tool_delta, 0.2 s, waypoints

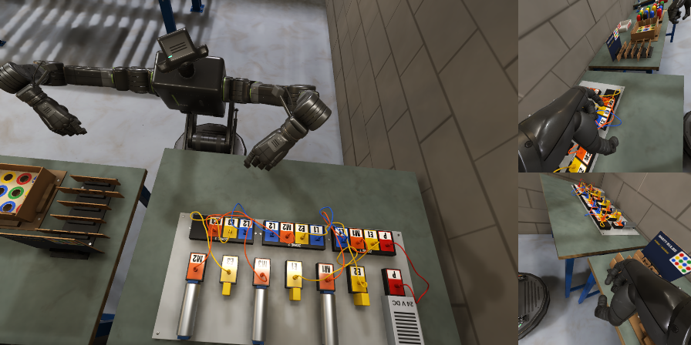R -579 757 562, 19 97 17, 66 0 -75, 12, tips 17 28 106, 17 66 108, 6 43 74, -10 40 66, -21 39 59. L 49 641 394, -15 97 16, 75 1 66, 45, tips 15 -5 121, 15 -88 122, 6 -43 74, -10 -40 66, -21 -39 60. Base. Camera 1742, 7 88 47, 100 -8 0

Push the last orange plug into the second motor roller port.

R499500500500499500501t500499500i500501500m500500499r500499499l500500499 L502509496500504499501t499500500i500500500m500500500r500500500l500500500 B500499500
